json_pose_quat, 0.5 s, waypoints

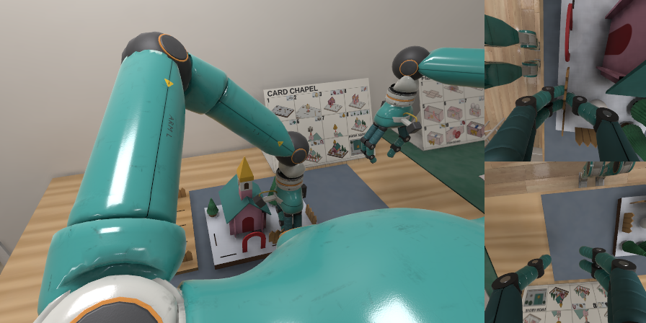R 426 -336 1022, 0 0 -100, 3 100 0, 42, tips 0 -30 145, 12 29 147, -12 29 147. L 344 -42 896, -7 0 -100, 100 2 -7, 0, tips 0 7 145, 12 -7 147, -12 -8 146. Base. Camera -69 156 1429, 80 -18 -58, -24 -97 -3
{"right": {"position": [0.426, -0.336, 1.022], "rotation": [0.002, 0.017, 1.000, -0.002], "gripper": 0.042, "thumb": [0.000, -0.030, 0.145], "index": [0.012, 0.029, 0.147], "middle": [-0.012, 0.029, 0.147]}, "left": {"position": [0.344, -0.042, 0.896], "rotation": [0.026, -0.700, -0.713, 0.023], "gripper": 0.000, "thumb": [0.000, 0.007, 0.145], "index": [0.012, -0.007, 0.147], "middle": [-0.012, -0.008, 0.146]}, "base": [0.000, 0.000, 0.000]}

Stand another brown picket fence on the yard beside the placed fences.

{"left": {"position": [0.345, -0.043, 0.887], "rotation": [0.035, -0.691, -0.722, 0.024], "thumb": [0.000, -0.007, 0.138], "index": [0.012, 0.007, 0.141], "middle": [-0.012, 0.003, 0.141]}}
